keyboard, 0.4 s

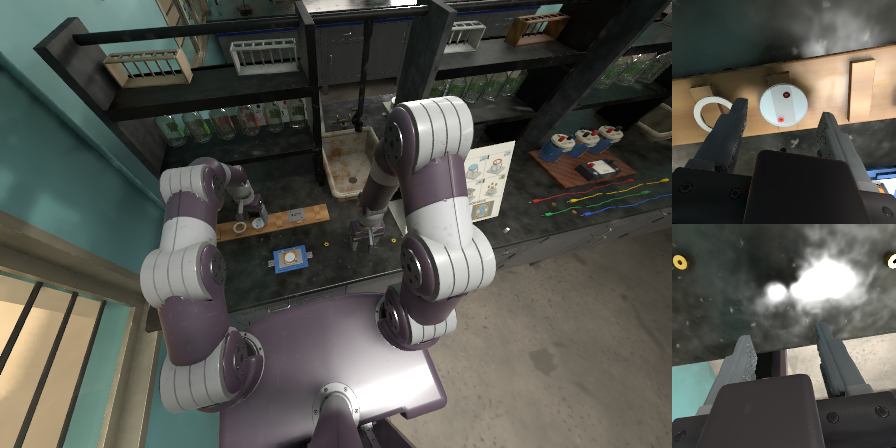R 91 664 345, 0 100 1, 97 0 24, 58. L -311 725 488, 1 100 -1, 99 -1 -11, 66. Base. Camera 777, 0 84 54, 100 0 0

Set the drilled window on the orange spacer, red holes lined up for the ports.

L> f19
